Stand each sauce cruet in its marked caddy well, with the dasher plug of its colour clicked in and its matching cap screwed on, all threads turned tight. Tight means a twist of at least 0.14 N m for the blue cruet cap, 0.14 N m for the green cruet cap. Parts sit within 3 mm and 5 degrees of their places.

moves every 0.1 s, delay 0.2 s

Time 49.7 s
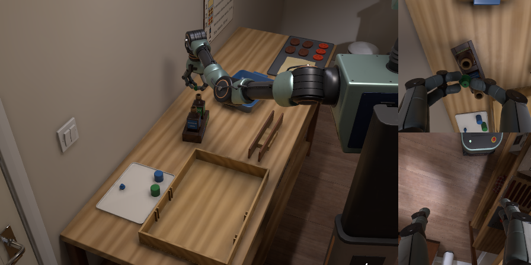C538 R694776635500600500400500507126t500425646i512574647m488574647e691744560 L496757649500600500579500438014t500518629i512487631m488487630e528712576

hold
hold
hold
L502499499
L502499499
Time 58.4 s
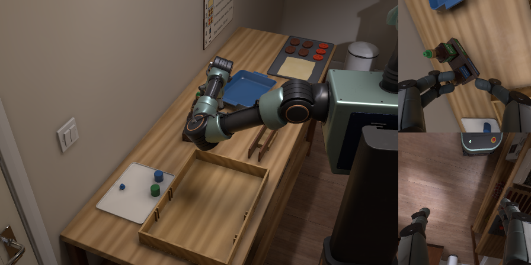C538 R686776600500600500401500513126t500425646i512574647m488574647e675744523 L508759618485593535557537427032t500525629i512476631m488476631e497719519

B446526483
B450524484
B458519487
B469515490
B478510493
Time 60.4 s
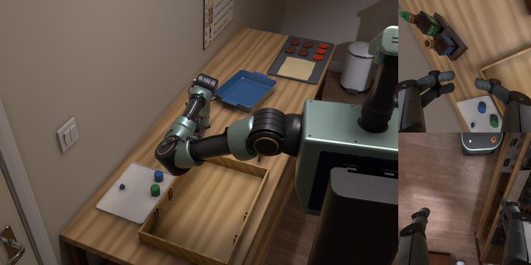C538 R673776561500600500402500522126t500425646i512574647m488574647e658744488 L496759593488593535551537422032t500525629i512476631m488476631e478718498

L439514489493504497500
L432520483492505497500
L432523475492505498500
L436524468492505498500
L440524460492505498500
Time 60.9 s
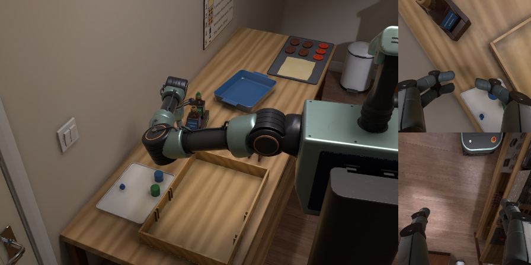C538 R673776561500600500402500522126t500425646i512574647m488574647e658744488 L463769587494597523545523414032t500525629i512476631m488476631e470702494

L445524455492505499500
L450524448491505499500
L457524444491505499500
L463524443492505499500
L473520451493504499500
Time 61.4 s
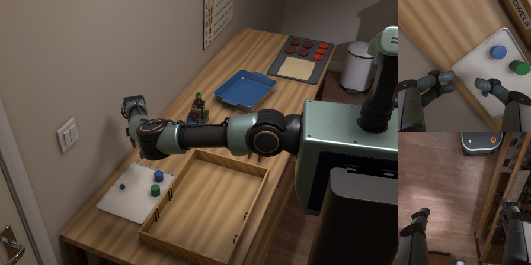C538 R673776561500600500402500522126t500425646i512574647m488574647e658744488 L436781566499600509538509408032t500525629i512476631m488476631e467697490

L484514464495503500500
L494507481
L498501491499501501500
L501499496499500500500
hold
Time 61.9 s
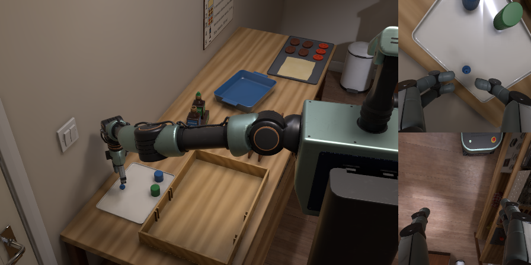C538 R673776561500600500402500522126t500425646i512574647m488574647e658744488 L425790547500600501533501406032t500525629i512476631m488476631e466697487

hold
L501501498
L501506498
L501513499
L502520499
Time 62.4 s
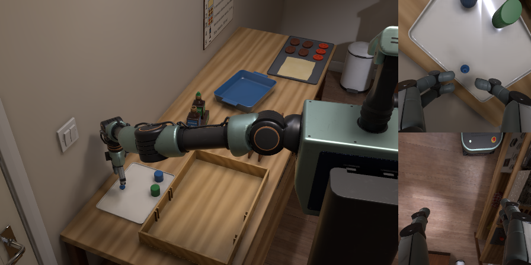C538 R673776561500600500402500522126t500425646i512574647m488574647e658744488 L425791547500600500533500406032t500525629i512476631m488476631e467700488

L502523499
L502521499
L502514499
L502506498
L501501498
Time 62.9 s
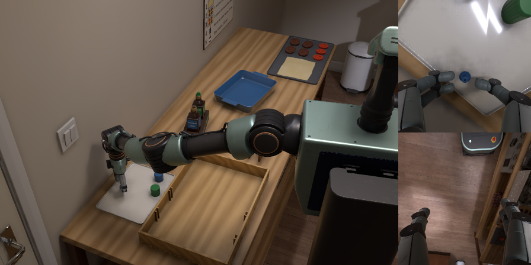C538 R673776561500600500402500522126t500425646i512574647m488574647e658744488 L425802547501600500533500406032t500525629i512476631m488476631e473712492

hold
hold
hold
L501498499t500496500i500505500m500505500
L500497499
Lt500496500i500505500m500505500
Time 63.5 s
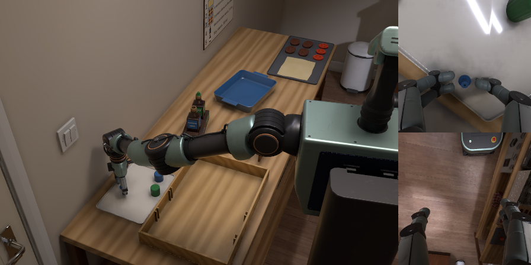C538 R673776561500600500402500522126t500425646i512574647m488574647e658744488 L425803547500600500533500406031t500525629i512477631m488477631e473712492

Lt500497500i500505500m500505500
Lt500497500i500505500m500505500
Lt500497500i500505500m500505500
Lt500496500i500505500m500505500
Lt500496500i500505500m500505500
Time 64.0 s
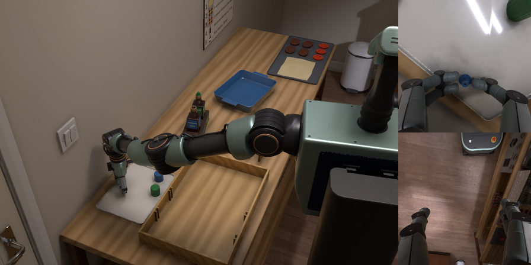C538 R673776561500600500402500522126t500425646i512574647m488574647e658744488 L425803547500600500533500406018t500519630i512485631m488485631e473712492

Lt500496500i500505500m500505500
Lt500499499i500501499m500501499
Lt500497498i500503498m500502498
Lt500495496i500504497m500504497
hold
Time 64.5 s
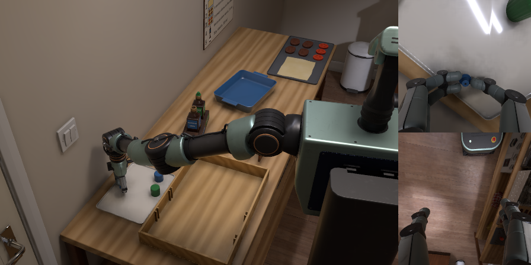C538 R673776561500600500402500522126t500425646i512574647m488574647e658744488 L425803547500600500533500406014t500518630i512487631m488487631e473712492

Lt500493496i500506497m500505497
Lm500505498
hold
hold
hold
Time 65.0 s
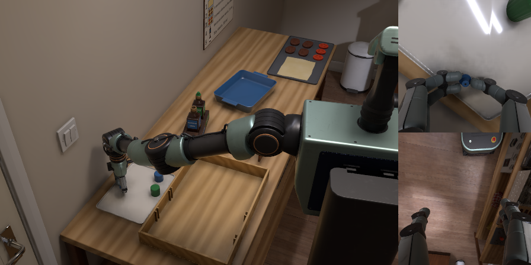C538 R673776561500600500402500522126t500425646i512574647m488574647e658744488 L425803547500600500533500406014t500518630i512487631m488487631e473712492

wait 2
L501495498
L501491498
L501489498
L501489499
L504490502500502500500
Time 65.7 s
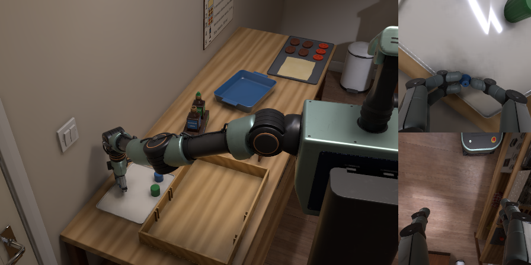C538 R673776561500600500402500522126t500425646i512574647m488574647e658744488 L425801547500600500533500406014t500518630i512487631m488487631e472710490

L508489506499504500500
L517483515497507500500
L525476524497510501500
L531472529497513502500
L532473528497513504500
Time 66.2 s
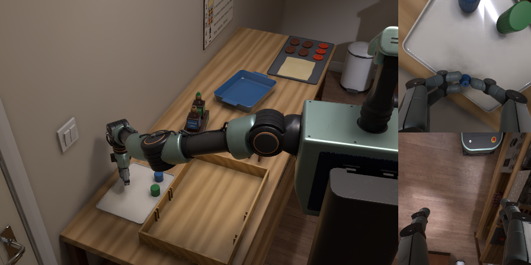C538 R673776561500600500402500522126t500425646i512574647m488574647e658744488 L432793554499600497523497403014t500518630i512487631m488487631e471707491

L534474530499512505500
L536475531501511505500
L538477531504510506500
L539478532506509507500
L541478532508509506500
